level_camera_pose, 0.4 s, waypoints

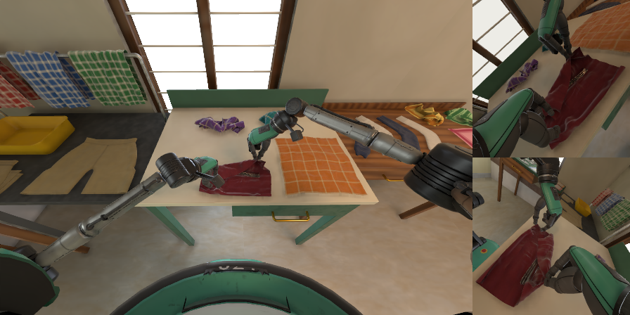R 79 460 385, 0 100 -8, -100 1 4, 0, tips 14 39 126, 17 52 126, 6 45 63, -11 43 56, -22 42 51. L -85 487 297, 5 100 -1, -34 0 -94, 11, tips 15 -28 124, 15 -65 125, 6 -44 73, -10 -40 65, -21 -39 59. Base. Head 0 48. Camera 1392, 0 77 64, 100 0 0
R520615346500600492400501504000t500500500i500500500m500500500r500500500l500500500 L479622324505600499466500406011t500500500i500500500m500500500r500500500l500500500 B500500500 E500500

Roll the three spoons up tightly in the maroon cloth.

R520615346500600492400501504001t502520493i504482493m500500501l501499501 L482622324504600499440501420016t500503500i499496501m500500501
